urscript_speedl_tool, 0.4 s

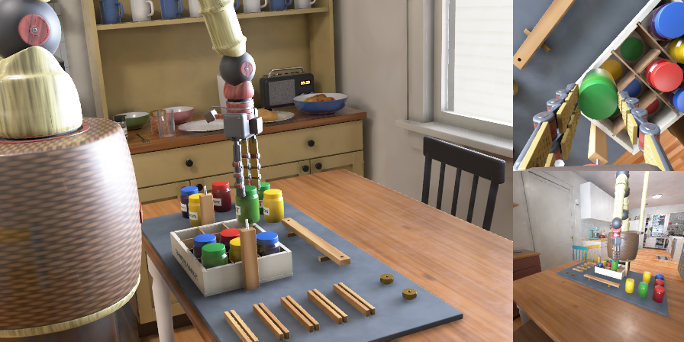R -55 427 1441, 0 100 0, -39 0 -92, 49. Camera 608, -2 26 96, 100 7 0

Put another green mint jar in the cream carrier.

speedl(in_tool([0.099, 0.141, 0.006, 0.00, 0.00, 0.00]), a=5)
rq_move(169)
